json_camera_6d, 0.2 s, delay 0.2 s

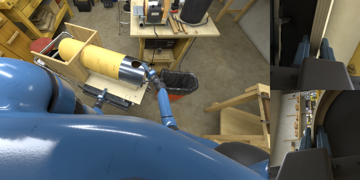R 70 -197 769, -53 -78 33, 2 38 93, 12. L -303 6 994, 22 -76 61, 6 -61 -79, 24. Base. Camera 1391, 0 -42 -91
{"right": {"position": [0.070, -0.197, 0.769], "rotation": [0.850, -0.495, 0.180, 0.023, 0.377, 0.926], "gripper": 0.012}, "left": {"position": [-0.303, 0.006, 0.994], "rotation": [-0.973, -0.212, 0.091, 0.061, -0.615, -0.787], "gripper": 0.024}, "base": [0.000, 0.000, 0.000]}

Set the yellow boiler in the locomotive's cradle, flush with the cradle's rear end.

{"right": {"position": [0.063, -0.193, 0.775], "rotation": [0.836, -0.509, 0.205, 0.013, 0.393, 0.920], "gripper": 0.042}, "left": {"position": [-0.296, 0.007, 0.998], "rotation": [-0.969, -0.223, 0.108, 0.065, -0.647, -0.759], "gripper": 0.052}, "base": [0.000, 0.000, -0.001]}
